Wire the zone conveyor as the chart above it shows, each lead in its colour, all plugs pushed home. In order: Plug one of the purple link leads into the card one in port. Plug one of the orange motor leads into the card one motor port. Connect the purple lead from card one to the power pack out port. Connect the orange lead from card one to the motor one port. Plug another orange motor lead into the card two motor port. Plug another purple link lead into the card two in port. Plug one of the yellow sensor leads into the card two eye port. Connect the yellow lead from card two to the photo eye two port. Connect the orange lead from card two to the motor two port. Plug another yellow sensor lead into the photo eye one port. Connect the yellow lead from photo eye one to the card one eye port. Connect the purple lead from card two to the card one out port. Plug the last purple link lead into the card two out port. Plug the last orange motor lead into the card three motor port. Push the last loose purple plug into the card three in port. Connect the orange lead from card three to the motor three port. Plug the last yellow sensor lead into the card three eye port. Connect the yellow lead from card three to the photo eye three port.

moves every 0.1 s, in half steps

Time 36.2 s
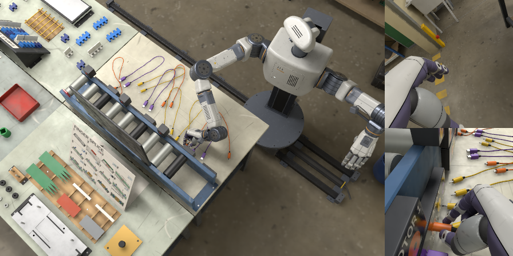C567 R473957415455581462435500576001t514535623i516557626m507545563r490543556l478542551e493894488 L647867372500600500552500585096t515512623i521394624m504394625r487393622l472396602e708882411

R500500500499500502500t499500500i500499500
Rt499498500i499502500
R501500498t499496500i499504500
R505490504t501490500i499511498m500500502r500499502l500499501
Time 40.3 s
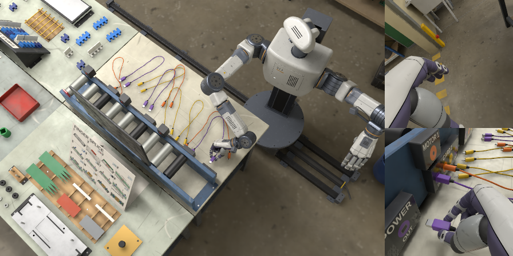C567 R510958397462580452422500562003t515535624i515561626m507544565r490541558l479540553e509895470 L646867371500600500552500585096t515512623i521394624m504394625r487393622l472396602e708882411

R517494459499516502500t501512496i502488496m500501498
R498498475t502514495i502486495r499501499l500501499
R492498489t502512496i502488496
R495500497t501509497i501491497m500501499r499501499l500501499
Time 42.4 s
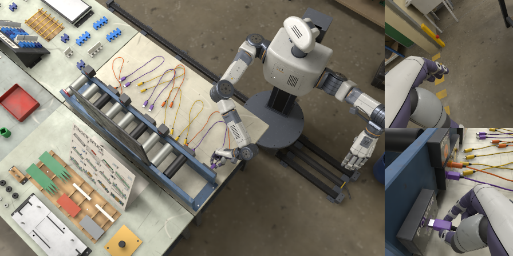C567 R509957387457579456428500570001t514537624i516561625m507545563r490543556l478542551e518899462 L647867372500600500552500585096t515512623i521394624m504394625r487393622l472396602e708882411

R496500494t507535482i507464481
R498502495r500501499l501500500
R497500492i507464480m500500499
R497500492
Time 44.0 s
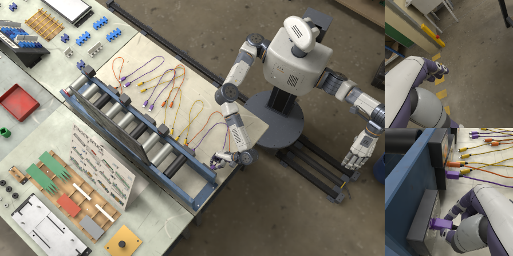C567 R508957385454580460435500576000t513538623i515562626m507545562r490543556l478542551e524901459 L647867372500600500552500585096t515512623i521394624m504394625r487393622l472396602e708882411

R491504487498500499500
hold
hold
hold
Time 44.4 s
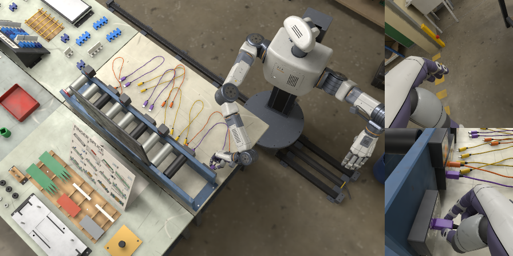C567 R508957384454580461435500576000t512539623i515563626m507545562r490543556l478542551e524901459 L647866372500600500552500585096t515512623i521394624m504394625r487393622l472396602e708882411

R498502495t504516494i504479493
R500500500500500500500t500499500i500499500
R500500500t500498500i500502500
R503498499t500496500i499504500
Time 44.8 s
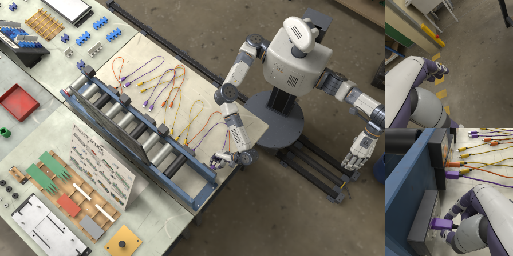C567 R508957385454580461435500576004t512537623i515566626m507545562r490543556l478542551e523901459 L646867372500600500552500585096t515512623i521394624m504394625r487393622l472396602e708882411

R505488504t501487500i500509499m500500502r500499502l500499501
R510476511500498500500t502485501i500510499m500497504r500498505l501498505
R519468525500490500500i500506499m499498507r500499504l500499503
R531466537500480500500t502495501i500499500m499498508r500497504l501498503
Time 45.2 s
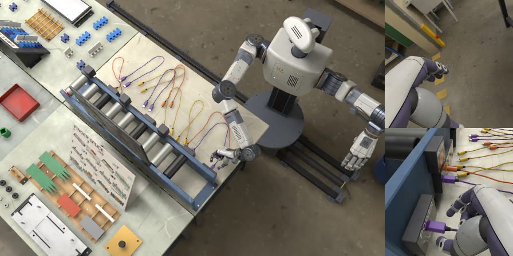C567 R511952387455580459433500574021t514523624i515575625m507543567r490542560l479540555e521897461 L646867372500600500552500585096t515512623i521394624m504394625r487393622l472396602e708882411

R536476546500470500500m500500506r500498504l501498503
R538490546501464498500t501499500m500501504
R536496546501462498500m500501502r500500502l500500502
R537496544500462500500m500501502r500500502
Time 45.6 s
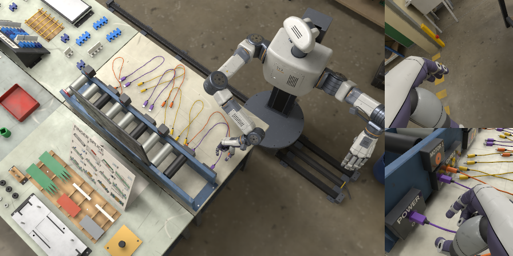C567 R520949398469580448415501552021t515521624i515573625m506543573r490540564l479539558e510890469 L646867372500600500552500585096t515512623i521394624m504394625r487393622l472396602e708882411

R537498544500462500500l500500501
R537498544500462500500l500500501
R533504542500462500500r500501501l500500501
R530514536500462500500
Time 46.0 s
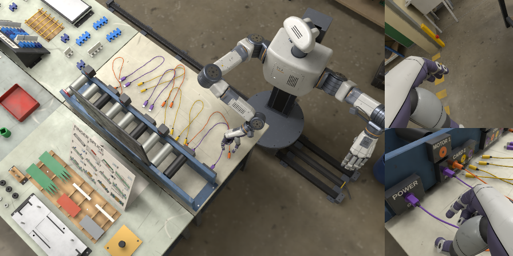C567 R528949406484579441403500526022t515521624i515572625m506544574r490540566l479539559e503886477 L646867372500600500552500585096t515512623i521394624m504394625r487393622l472396602e708882411

R517542521502466501500
R506566507503472499500
R499562497501484498500
R495542496
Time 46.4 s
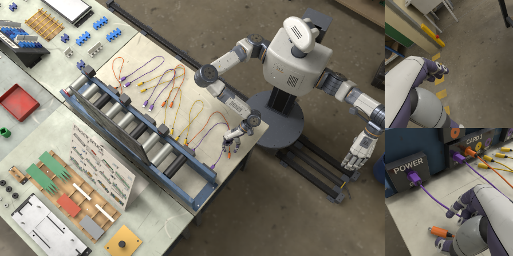C567 R530960408495580440400501510022t515521624i515572625m506544574r490540566l479539559e499890480 L646867372500600500552500585096t515512623i521394624m504394625r487393622l472396602e708882411

R497520496
R500506500
hold
hold
R498512495t500504500i500495500
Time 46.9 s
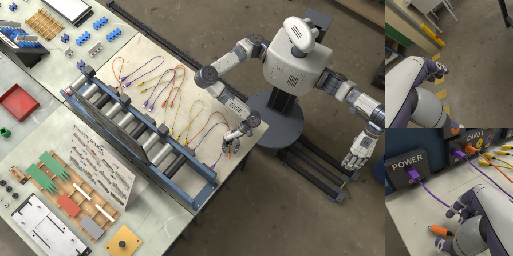C567 R530962408495580440400501510022t515521624i515572625m506544574r490540566l479539559e499892480 L646867372500600500552500585096t515512623i521394624m504394625r487393622l472396602e708882411

R498524490501502503500e511506485
R499528493i500494500e511508485
R500522496t500503501i500494500e503512493
R500514500t500503501i500494500e498508499
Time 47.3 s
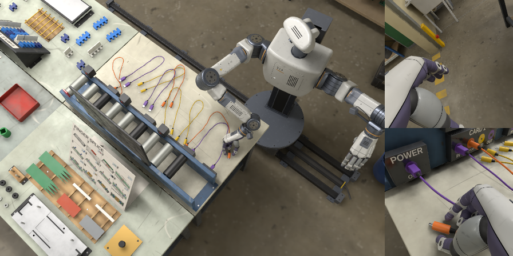C567 R529967406493580440401499510014t515525624i515566626m506544574r490540566l479539559e501894477 L646867371500600500552500585096t515512623i521394624m504394625r487393622l472396602e708882411

Rt500504500i500494500
R499506502t499506500i501494500
Rt499506500i501494500
R500506500t499505500i501494500
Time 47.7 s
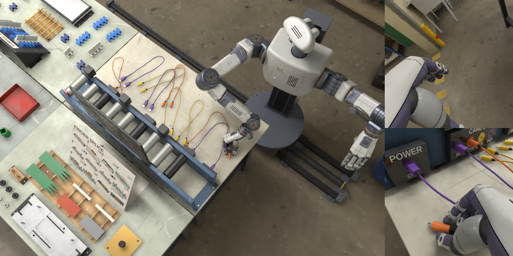C567 R529967406493579440401500511007t517530625i516559626m506544574r490540566l479539559e501894477 L646867372500600500552500585096t515512623i521394624m504394625r487393622l472396602e708882411

Rt498507500i500495500
Rt499508498i501493498
Rt500517495i503483494m500500497r500500497l500501498
R498504499t501525491i505475490l501500497
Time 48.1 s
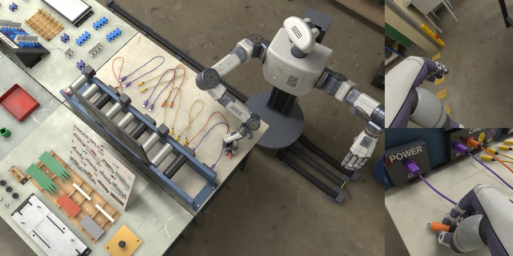C567 R529967406493579440401500510003t517532625i516556626m506544574r490541565l478539559e501895477 L646867372500600500552500585096t515512623i521394624m504394625r487393622l472396602e708882411

R498498499t500526490i504475489m500500497r500500497l501501497
R498486499m500500497r500500497l501501498
R497470501500502500500t501523492i504479491m500500497r500500497l501501498
R486446511500510500500t501516495i503485494m500500497r500500497l500500498
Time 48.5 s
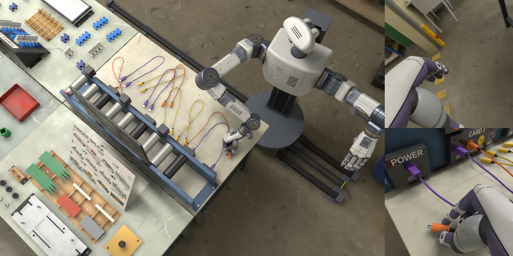C567 R529966406493580440401500511002t515533625i516556626m506544570r490541562l479540556e501893478 L646867372500600500552500585096t515512623i521394624m504394625r487393622l472396602e708882411

R469430519500518500500t501514496i502487495m500500497r500500497l500500498
R445438518500528500500m500500497l500500498
R424454515500536500500m500500497r500501497l500501498
R416462514503538499500m500500497
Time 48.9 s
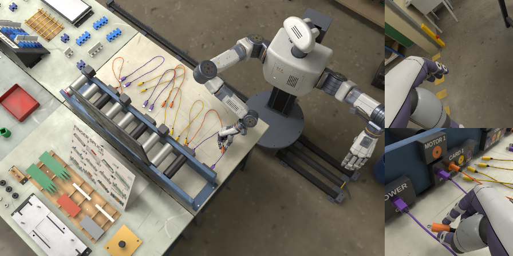C567 R518952410482580442405500530003t515533625i516556626m507544566r490541558l479540552e497887484 L646867372500600500552500585096t515512623i521394624m504394625r487393622l472396602e708882411

R416464514503538499500l500501499
R416464514500540500500m500501498r499501499l500501499
R415464511500540500500
R416468505502536501500
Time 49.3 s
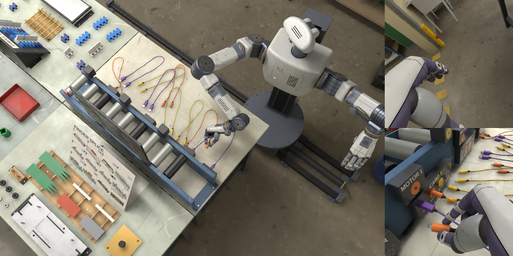C567 R499944413467580451417500556003t515532625i516556626m507545563r490542556l478542551e495885489 L646867372500600500552500585096t515512623i521394624m504394625r487393622l472396602e708882411

R422472497502530501500
R444484487500518500500
R469492481500508500500
R487498485t501514496r500501499
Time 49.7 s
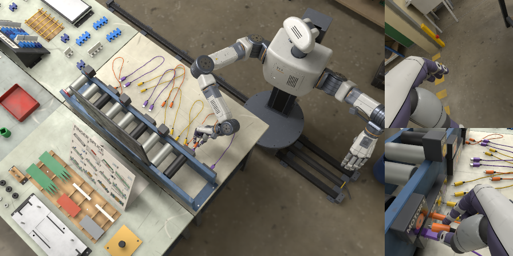C567 R486940411460581457426500568003t515532625i516556626m507545563r490542556l478542551e495884488 L646867372500600500552500585096t515512623i521394624m504394625r487393622l472396602e708882411

hold
hold
hold
hold
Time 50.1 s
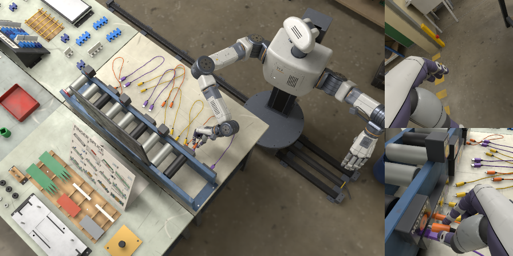C567 R486940411460581457427500568003t515532625i516556626m507545563r490543556l478542551e495885488 L646867372500600500552500585096t515512623i521394624m504394625r487393622l472396602e708882411

R498500499500504500500
R498502499500508500500
R496502498500510500500
R495500497500510500500
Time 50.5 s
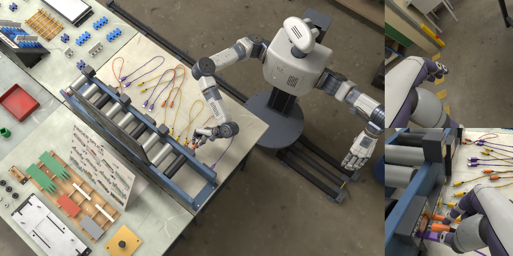C567 R485940410457581459431500572003t515532625i516556626m507545563r490543556l478542551e496885486 L646867372500600500552500585096t515512623i521394624m504394625r487393622l472396602e708882411

R495500496
R494500493500502500500
R493500492500502500500
R493500492
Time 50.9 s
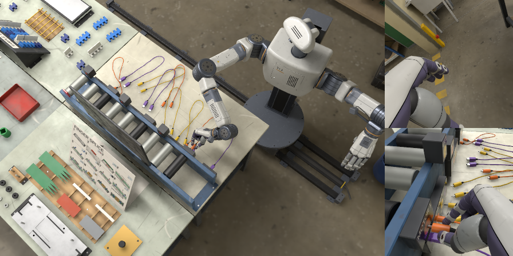C567 R483940409457581460432500574003t514532625i516556626m507545563r490543556l478542551e497886485 L646867372500600500552500585096t515512623i521394624m504394625r487393622l472396602e708882411

R496500494500502500500
Rt502515496i503485495
Rt502517495i503482494
Rt502519494i503480493
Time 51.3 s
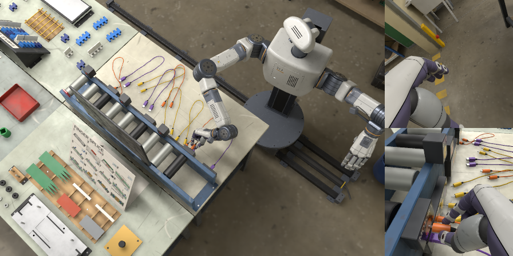C567 R483940409456581461433500574003t513533625i516557627m507545563r490543556l478542551e498886484 L646867372500600500552500585096t515512623i521394624m504394625r487393622l472396602e708882411

Rt503520493i504478491
Rt504522492i505476490
Rt505528489i506470486
Rt506539481i508461477
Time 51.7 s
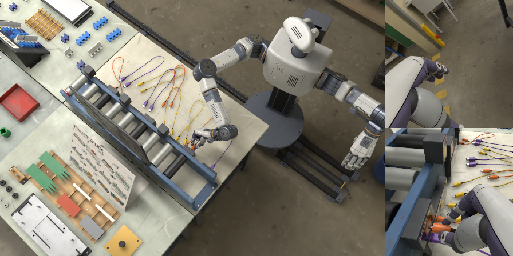C567 R483940409456581461433500574002t513533625i516556626m507545563r490543556l478542551e498886484 L646867372500600500552500585096t515512623i521394624m504394625r487393622l472396602e708882411

Rt507541479i509460475
R498502495i509460475
R496502494
R497502492
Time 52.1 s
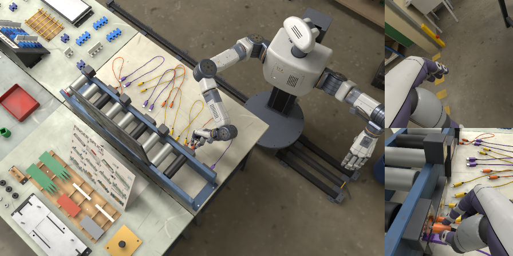C567 R483940409456581461433500574001t512534625i516556626m507545563r490543556l478542551e498886484 L646867372500600500552500585096t515512623i521394624m504394625r487393622l472396602e708882411

hold
R497504492
R498504490
R498504490
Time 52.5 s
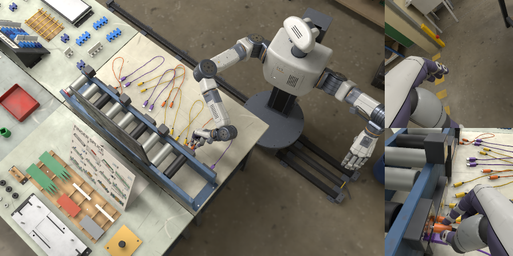C567 R483940408456581461433500574000t511535624i516556626m507545563r490543556l478542551e498886484 L646867372500600500552500585096t515512623i521394624m504394625r487393622l472396602e708882411

R498504490
R497504488
hold
R495504487t511538480
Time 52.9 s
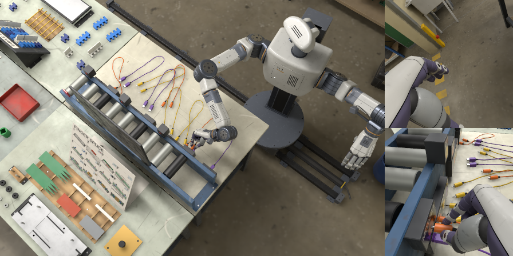C567 R483940408456581461433500575000t511536624i516556627m507545563r490543556l478542551e498886483 L647867372500600500552500585096t515512623i521394624m504394625r487393622l472396602e708882411

R495504487
R496504485499500502500
R494506484
R494506484498502499500
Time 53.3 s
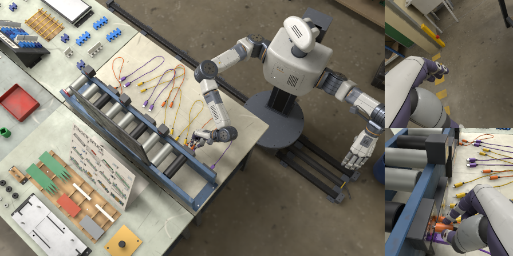C567 R483940407455581462434499575000t510537623i516557627m507545563r490543556l478542551e499886482 L647866372500600500552500585096t515512623i521394624m504394625r487393622l472396602e708882411

R494506484498502499500t512536482
R492506483
hold
R492508483t510536481
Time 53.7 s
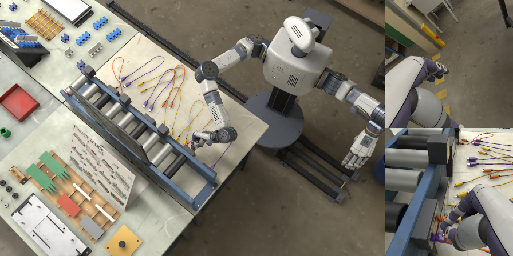C567 R482940406455580461435500576000t509548620i519540621m507545563r490543556l478542551e499887481 L647867372500600500552500585096t515512623i521394624m504394625r487393622l472396602e708882411

Rt510529484i507469480
Rt509520488i503486490
Rt509516491i502489492
Ri503488491
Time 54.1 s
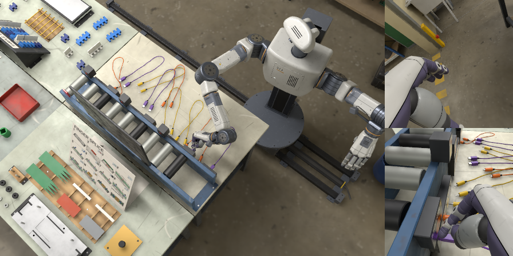C567 R482941405455580461435500576000t510556616i520532616m506545563r490543556l478542551e500887481 L647867372500600500552500585096t515512623i521394624m504394625r487393622l472396602e708882411

R498500499
Rt508515492
Rt504482509i496519510m500498510r500498509l501497507
Rt503468508i495536510m500498507r500498507l501498506
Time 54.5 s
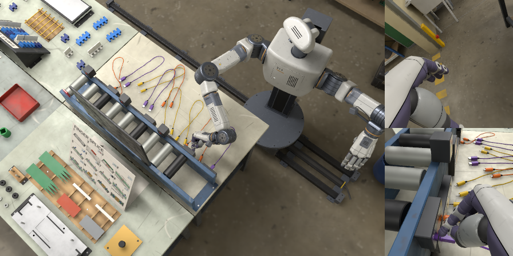C567 R481941405455580461435500576000t510554617i520535618m506545565r490542558l479541553e500887481 L646867372500600500552500585096t515512623i521394624m504394625r487393622l472396602e708882411

R501500503t503469507i496541508
R501502503t504471505i497534505m500500504r500500502l500500502
Rt503486501m500499503r500500502
R504494502t502495500m500500502r500500502l500500502
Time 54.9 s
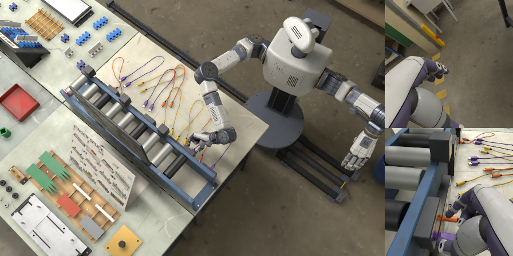C567 R482941405455580461435500576021t513521624i516573626m506543573r490541564l479539558e499887481 L646867372500600500552500585096t515512623i521394624m504394625r487393622l472396602e708882411

R507482508m500500501r500500502
R515486509499494502500l500500501
R525508507496482505500i499499500
R531536504493472506500t501501500
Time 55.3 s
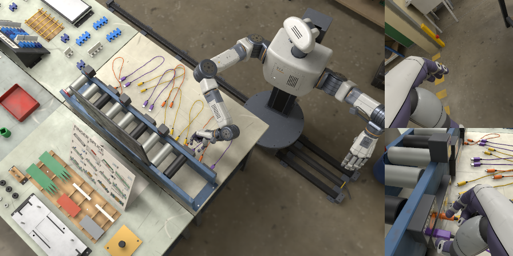C567 R486940407457578456428500570022t514521624i515573626m506543574r490541566l478539559e498886484 L646867372500600500552500585096t515512623i521394624m504394625r487393622l472396602e708882411

R531562499490466507500
R529582494490464507500
R526586492490466507500e489528504
R519574491493472506500e493524501
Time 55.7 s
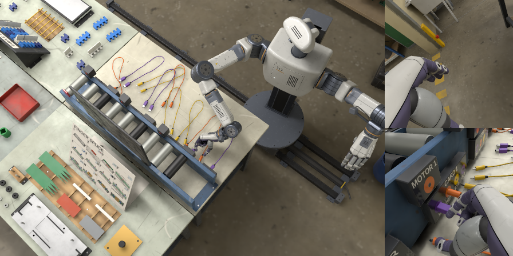C567 R491955405465574442415500552021t515521624i515572626m507543574r490541566l478539559e495891486 L646867372500600500552500585096t515512623i521394624m504394625r487393622l472396602e708882411

R511552494495480502500e492526503
R505532498497490501500e495518502
hold
hold
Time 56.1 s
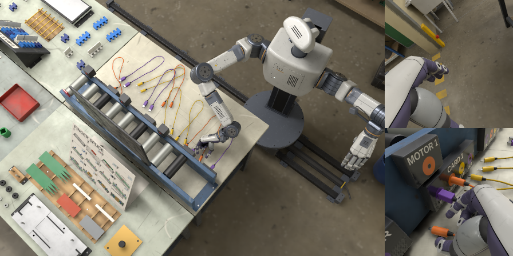C567 R493962404469572437410500544021t515521624i515572626m506543574r490541566l478539559e494894486 L646867372500600500552500585096t515512623i521394624m504394625r487393622l472396602e708882411

Rm500501501
hold
R497508496t500504500i500494500
R493520490
R493526490i500494500
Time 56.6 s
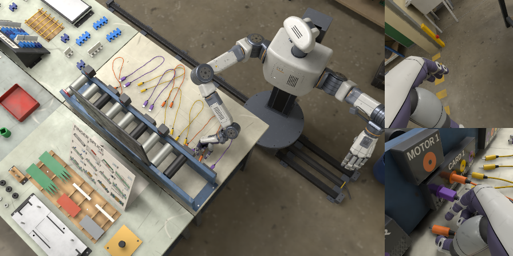C567 R493964403469572438410500544017t515524624i515568626m507544575r490541566l478539559e494896485 L646867372500600500552500585096t515512623i521394624m504394625r487393622l472396602e708882411

R496526494t500503501i500494500
R499520497t500503500i500494500
Rt500504500i501494500
R500506500t499505500i501494500
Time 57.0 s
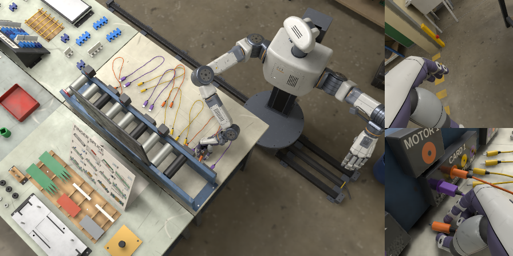C567 R492968403469571437410500544009t516528624i516560626m507544575r490541566l478539559e495898484 L646867372500600500552500585096t515512623i521394624m504394625r487393622l472396602e708882411

R500506500i501494500
R500506500t499505500i501494500
Rt498506500i500496500
Rt499507498i501493497m500500499
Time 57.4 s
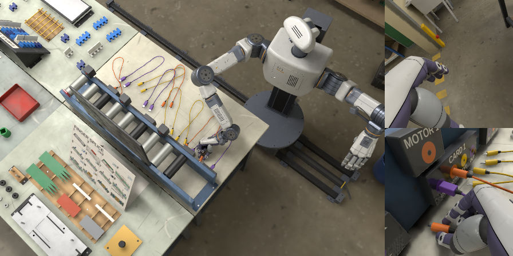C567 R492968403469571437410500544005t517531625i516557627m506544575r490541566l478539559e495898484 L647867372500600500552500585096t515512623i521394624m504394625r487393622l472396602e708882411

Rt499516495i502483494m500500497r500500498l501500498
R498504499t500524492i504476490r500500497
R498500499t501525491i505475490m500500497r500500497l501500497
R501496503m500500497r500500497
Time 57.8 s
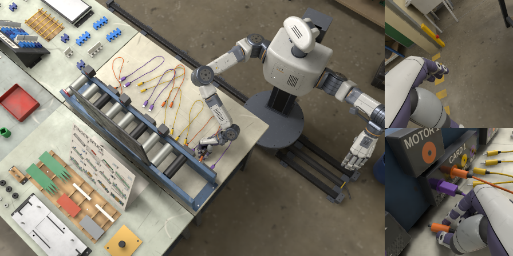C567 R492968403469571437410500544003t517531625i516555626m507544571r490541563l479539557e495898484 L646867372500600500552500585096t515512623i521394624m504394625r487393622l472396602e708882411

R507488510t501525491m500500497r500500497l500500498
R507468512t501522493i504479491m500500497r500500497l500500498
R506442511500504500500t501516496i503485495m500500497r500500497l500501498
R498422519501514498500t500513496i502487495m500500497l500501498
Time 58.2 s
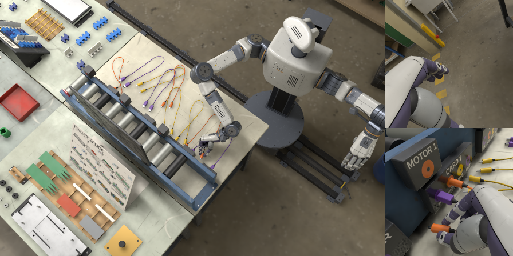C567 R493959405468572438411500546003t516532625i517555627m507544567r490540559l479540554e494894486 L646867372500600500552500585096t515512623i521394624m504394625r487393622l472396602e708882411

R489416532501526498500m500500497r500501497l500501498
R480420537503532499500t501514496i502485495m500500497l500501498
R476428533503534499500t502517495i503483494l500501498
R474446517503528499500t502519494i503481493m500501498r500501499
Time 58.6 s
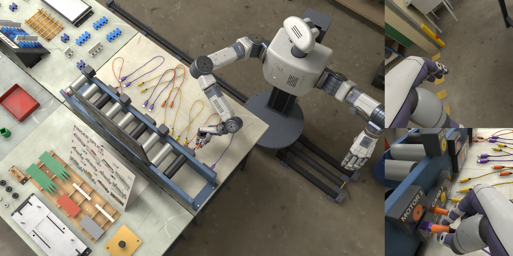C567 R489942413456573448424500565003t515531625i516555626m507544564r490541557l478541551e494886489 L646867372500600500552500585096t515512623i521394624m504394625r487393622l472396602e708882411

R476474495500516500500t502521493i503479491
R483492485500506500500t502519494i503481493r499501499
R492500489t502514496i502487495r499501499
hold
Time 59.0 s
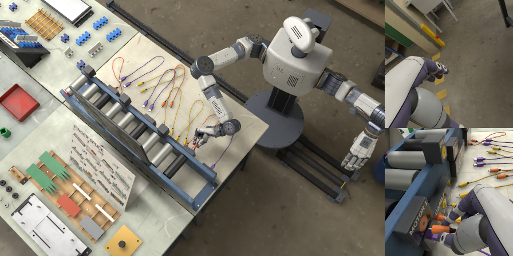C567 R486941411454573450427500568004t514531625i516555626m507545563r490542556l478542551e495885488 L646867372500600500552500585096t515512623i521394624m504394625r487393622l472396602e708882411

hold
hold
R498500499500502500500
R498500499500506500500
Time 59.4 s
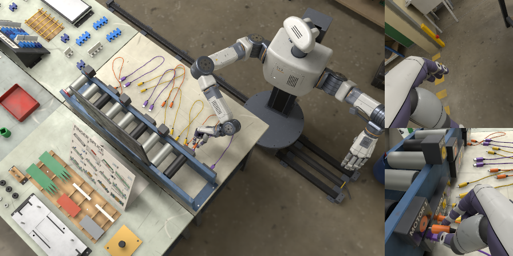C567 R485941411453573451428500569004t514531625i516555626m507545563r490543556l478542551e495885488 L646867372500600500552500585096t515512623i521394624m504394625r487393622l472396602e708882411

R496498498500510500500
R496498498500512500500
R496498498500512500500e513492486
R496500498500508500500
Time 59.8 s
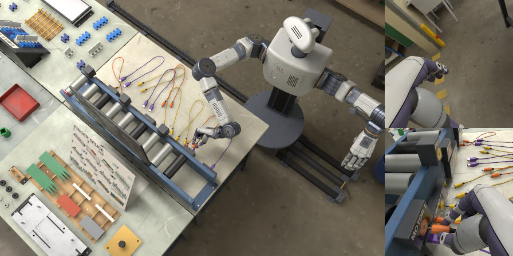C567 R485940411449573454433500575004t514531625i516555626m507545563r490543556l478542551e497885486 L646867372500600500552500585096t515512623i521394624m504394625r487393622l472396602e708882411

R495498496e511486492
R492500494500502500500e510486493
R493498492500502500500e509494491
R495500491500502500500e506500492
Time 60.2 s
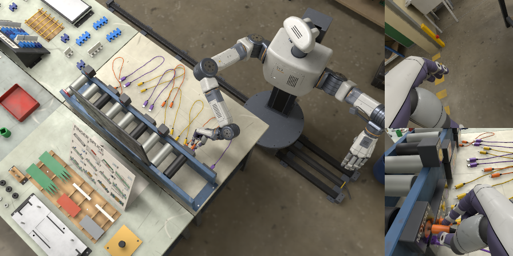C567 R483940409448573456435500576004t514531625i516555626m507545563r490543556l478542551e499883484 L646867372500600500552500585096t515512623i521394624m504394625r487393622l472396602e708882411

R496500494
Rt505516496i503485495
Rt505518495i503482494
Rt506519494i503480492
